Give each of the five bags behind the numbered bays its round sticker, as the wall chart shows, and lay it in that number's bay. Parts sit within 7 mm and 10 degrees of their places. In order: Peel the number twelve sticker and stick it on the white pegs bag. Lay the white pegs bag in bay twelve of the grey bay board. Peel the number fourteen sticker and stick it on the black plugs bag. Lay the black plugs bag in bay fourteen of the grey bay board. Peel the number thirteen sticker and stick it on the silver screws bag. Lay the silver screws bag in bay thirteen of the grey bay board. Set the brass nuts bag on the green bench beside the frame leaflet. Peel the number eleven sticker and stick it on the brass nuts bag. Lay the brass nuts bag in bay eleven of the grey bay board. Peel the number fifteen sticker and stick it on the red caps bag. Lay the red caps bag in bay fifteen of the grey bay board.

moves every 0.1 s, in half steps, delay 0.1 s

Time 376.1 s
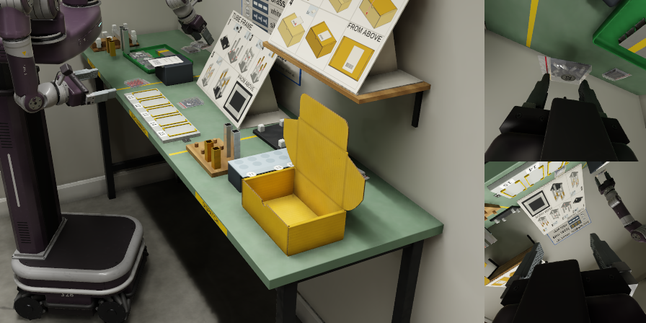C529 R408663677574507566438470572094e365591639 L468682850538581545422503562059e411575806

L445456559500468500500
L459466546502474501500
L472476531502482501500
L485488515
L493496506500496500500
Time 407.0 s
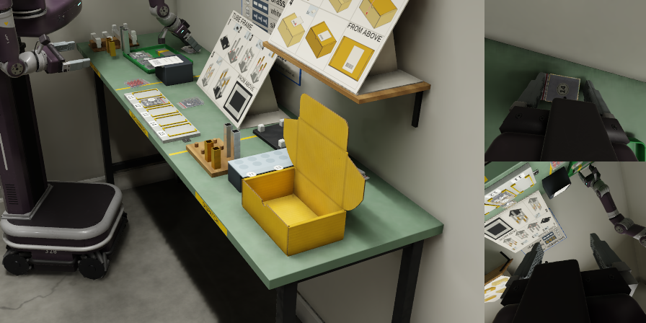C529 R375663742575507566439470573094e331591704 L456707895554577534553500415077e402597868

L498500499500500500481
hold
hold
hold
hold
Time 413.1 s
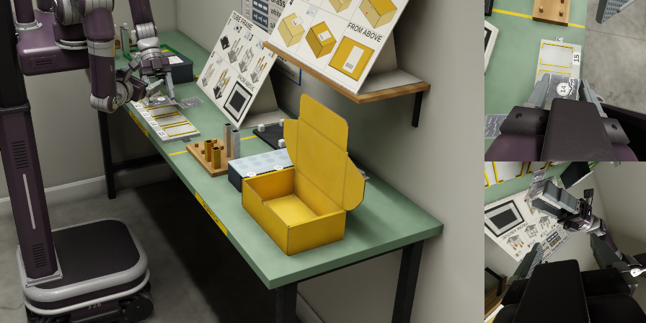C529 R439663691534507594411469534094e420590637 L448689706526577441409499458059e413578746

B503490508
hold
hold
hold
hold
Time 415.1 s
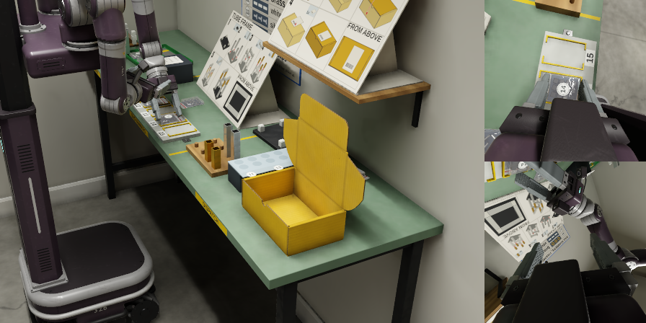C529 R442663690532507595410469532094e423591636 L451704705529577442410500456059e418592743

hold
hold
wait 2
R508498497500506504500 L497490501
R520498493502512510500 L499478502
R535500489506520518500 L502462510498498499500
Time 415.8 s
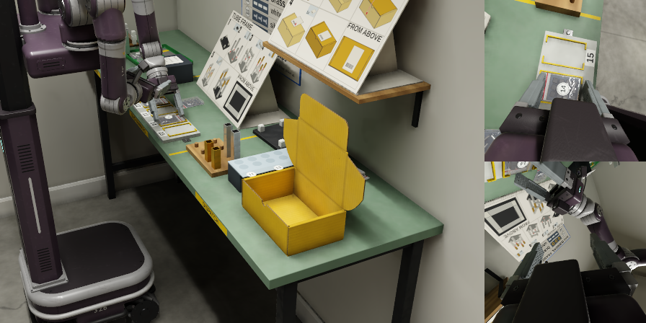C529 R443663689534507594412467535094e423590636 L451703705529577442410500456074e418590744

R548500483508526523500 L505450524498492499500
R564498477511534531500 L514446554497484501500
R574498473513542536500 L522446583497476501500
R583500468518548540500 L525452606496470500500
R587502463522552540496 L521460615496468498500
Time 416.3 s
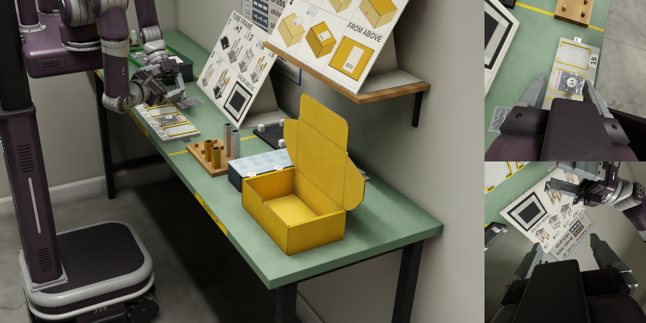C529 R459663683557510581436443552094e426588637 L455690718536575445417499444074e416578755

R587502458525554539500 L514466621496466498500
R586504456527556539491 L509468623496464498500
R582504454530556537500 L500470624497462497500
R580502453531556535490 L493472625497462497500
R577502452531556530500 L482476625499460497500
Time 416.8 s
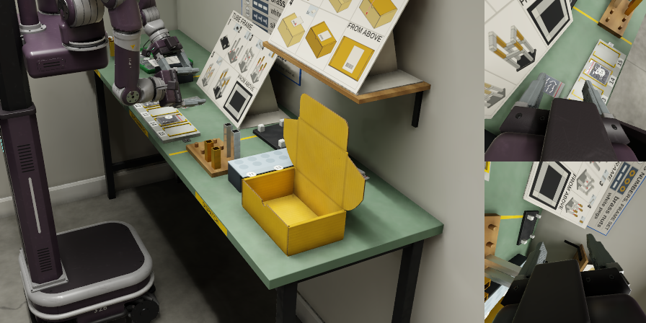C529 R482664672585518550487415551071e434585643 L457681750554573457439498421074e410570775

R575502451532558527489 L474478624499460497500
R568504452531558524500 L465480620499460497500
R564502455533558520489 L458480621499458497500
R559502457532556516500 L449482617500456496500
R554504460531556513490 L440484612502456496500
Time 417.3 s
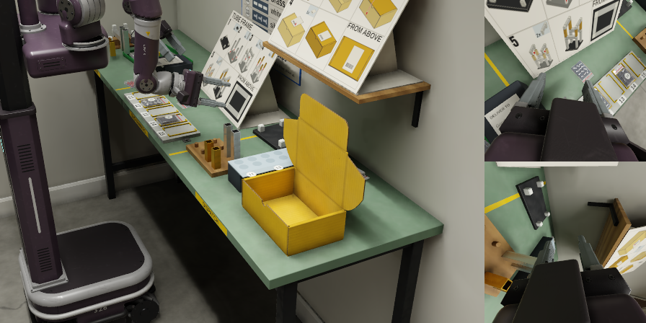C529 R501665660595528512525405519049e444580655 L449675782568570478471497404074e399566791

R547504461530556511500 L432486606502456496500
R544504462534558508492 L424486603502456496500
R541504465535558504500 L416490597502454496500
R537502468535558499500 L411494588503454499500
R533502468536558496500 L415498573503458499500
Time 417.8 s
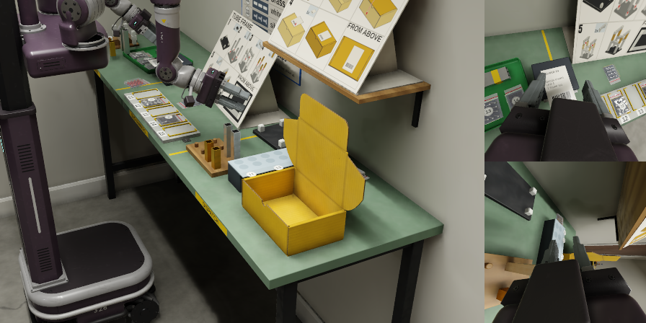C529 R514666650590536475529408474031e451578668 L430672809573568506510498401074e383563802

R530502469537558494500 L424502557503464499500
R528504470541558491500 L442508541503472499500
R525504471541558489500 L459510524502480501500
R524506473540556487500 L478508510
R524508473541556485500 L492502503502496501500
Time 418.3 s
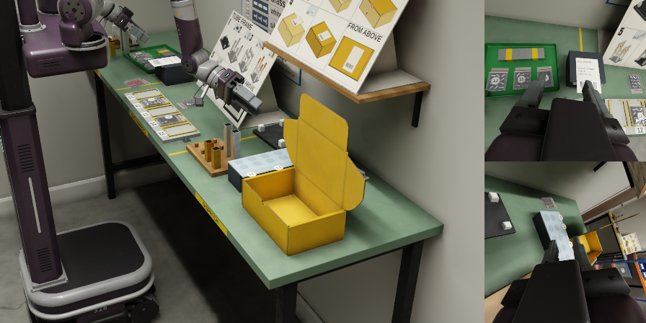C529 R522668642573543447498424435031e456579675 L415673820570567526535500406074e375565806

R521512472542554483500
R520514474540552482500
R516518472539552479500
R515522469537550479500
R514526462535548478500
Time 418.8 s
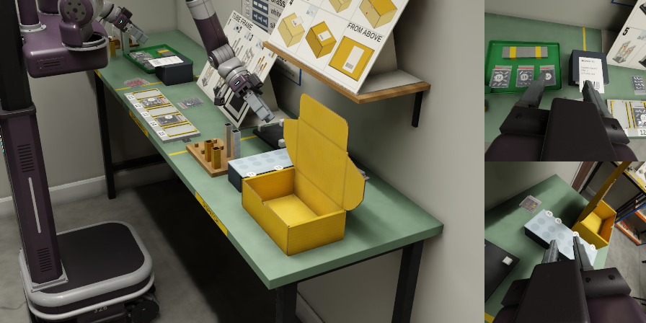C529 R527672634553555435452456424031e462583675 L415673821570567527536500407074e375565806

R512530455535550478500
R509536447533550477500
R508542440529548477500
R505540441522538479500
R503534447516528483500
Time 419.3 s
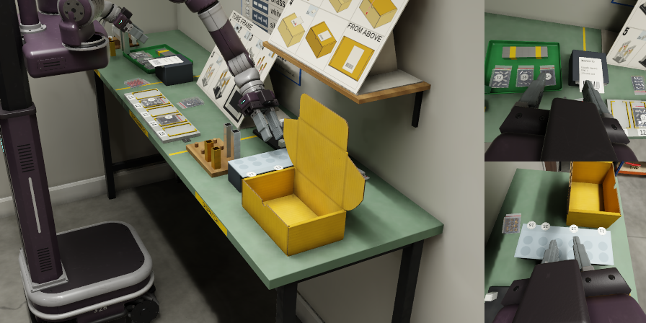C529 R531682620536565433417490446031e467593667 L415673821570567527536500407074e375565806

R500522463509516489500
R498512480504508495500
R500504489502504496500
R499502493501502498500
hold
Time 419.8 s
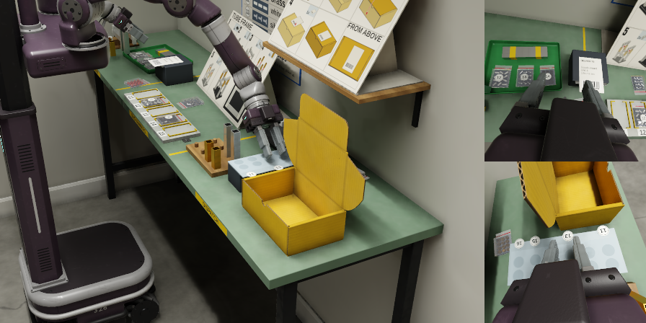C529 R531687613533567433410500456031e468597663 L415673821570567527536500407074e375565806

hold
hold
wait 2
R496494500 L496500500
hold
hold
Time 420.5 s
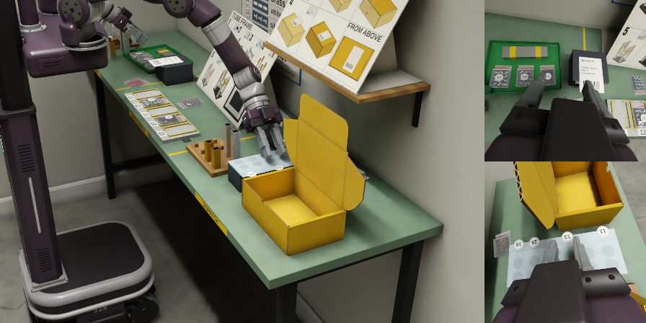C529 R531687613533567433410500456031e468597663 L415673821570567527536500407074e375566806

hold
R501492487501502498500
R502488475
R503494473
R504508480
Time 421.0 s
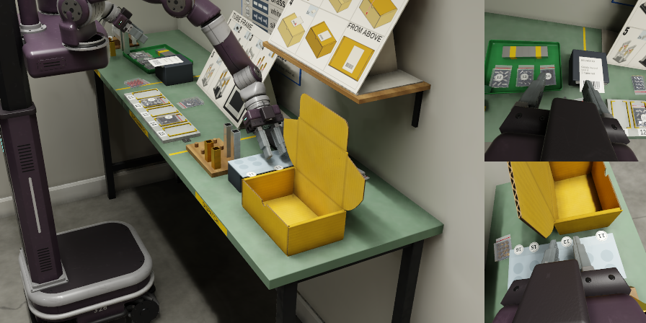C529 R531686609533567433410500456031e467597661 L415673821570567527536500407074e375566806

R508516480
R511518479
R510516480
R505514487
R500508494
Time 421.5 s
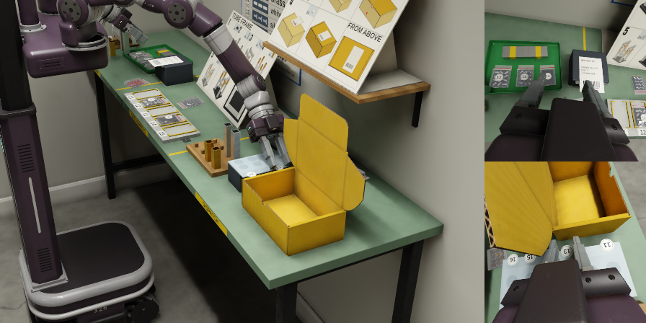C529 R534691604532567433410500457031e469604658 L415673820570567527536500407074e375566806

R499504497
hold
R497502501
R497502501502500501491
hold
